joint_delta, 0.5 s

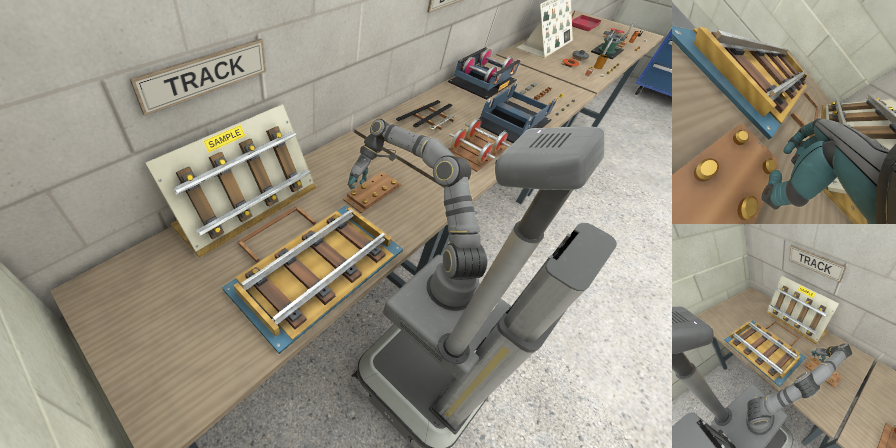R joints 39 47 38 63 13 84 -101, 529 -41 55, 0 6 -100, 0 100 6, 17, tips 14 19 91, 14 59 92, 5 37 62. Torso joints 419. Base. Camera -126 750 969, 46 -49 -74, -69 -72 4

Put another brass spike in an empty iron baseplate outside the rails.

R507558479422479543467499t500500500i500499500m500500500 B500500500
